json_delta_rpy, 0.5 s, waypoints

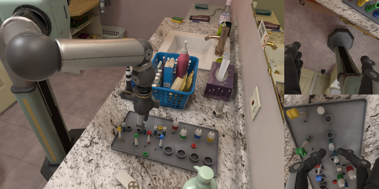R 474 -379 79, 2 5 -100, 39 92 5, 23, tips 0 -21 145, 23 102 129, 0 20 146, -23 101 131. L 301 205 345, 0 0 -100, 0 -100 0, 126, tips 0 76 145, 23 -74 147, 0 -74 147, -23 -74 147. Base. Camera 433 -914 670, 5 76 -64, 100 -6 0

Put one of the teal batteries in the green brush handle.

{"right": {"position": {"x": 0.1, "y": 2.0, "z": 0.0}, "thumb": {"thumb_x": 0.0, "thumb_y": 0.1, "thumb_z": 0.3}, "index": {"index_x": 0.0, "index_y": 0.0, "index_z": 0.1}, "middle": {"middle_x": 0.0, "middle_y": 0.3, "middle_z": -0.2}, "ring": {"ring_x": 0.0, "ring_y": 1.9, "ring_z": -1.5}}, "left": {"position": {"x": -0.3, "y": 0.7, "z": -0.2}}, "base": {"forward": -0.1, "left": 0.0, "turn_left": 0.0}}
